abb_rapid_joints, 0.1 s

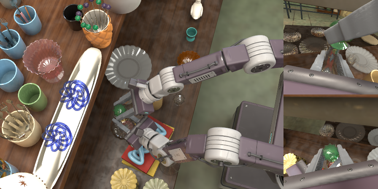R joints -27 60 53 0 23 0, 674 127 239, 61 31 -73, 46 -89 0, 40. L joints 6 63 91 -43 -43 19, 679 129 157, 81 -39 -44, -43 -90 0, 34. Torso joints 340. Camera 441 461 1446, 14 -32 -94, -96 -28 -4
T_ROB_R: MoveAbsJ [-27.1,60.4,53.0,0.3,23.3,-0.4], vmax, fine, tool0;
T_ROB_R: g_MoveTo 40.5;
T_ROB_L: MoveAbsJ [5.9,63.2,91.4,-42.8,-43.4,18.8], vmax, fine, tool0;
T_ROB_L: g_MoveTo 34.0;
Set_torso [339.7];

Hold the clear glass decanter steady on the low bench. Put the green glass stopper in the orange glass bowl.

T_ROB_R: g_MoveTo 0.8;
T_ROB_L: MoveAbsJ [6.0,63.2,91.2,-43.2,-43.4,19.3], vmax, fine, tool0;
T_ROB_L: g_MoveTo 23.6;
